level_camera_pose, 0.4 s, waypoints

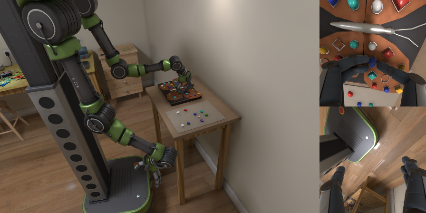R -149 874 607, -30 95 5, 80 28 -53, 126, tips 0 -75 146, 12 74 147, -12 74 147. L 106 696 1128, -6 100 -2, 94 7 34, 15, tips 0 17 128, 12 -16 130, -12 -16 131. Base. Camera 1505, -5 58 81, 100 9 0
R463718402470595505580528447126t500500500i500500500m500500500 L526674532494600498594507534015t500500500i500500500m500500500 B500500500

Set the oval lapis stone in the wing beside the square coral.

L524669531487599495593514534017t500501501i500499500
